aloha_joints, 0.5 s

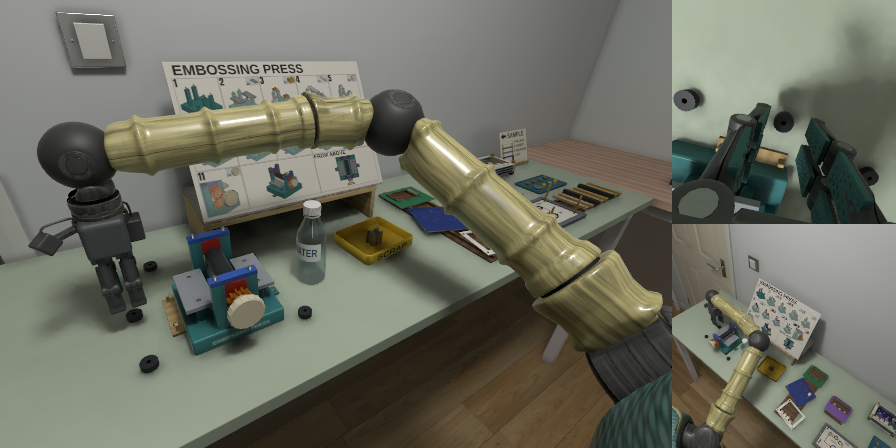R joints 119 28 66 80 -63 -86 -5, 849 -112 66, 0 0 -100, 78 -62 0, 39. Torso joints 396. Base. Camera 395 201 458, 25 -83 -49, -95 -31 5
[2.083, 0.485, 1.152, 1.401, -1.101, -1.501, -0.093, 0.35, 0.396, 0.000, 0.000, 0.000]

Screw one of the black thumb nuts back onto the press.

[2.070, 0.490, 1.140, 1.415, -1.109, -1.475, -0.090, 0.35, 0.396, 0.000, 0.000, 0.000]
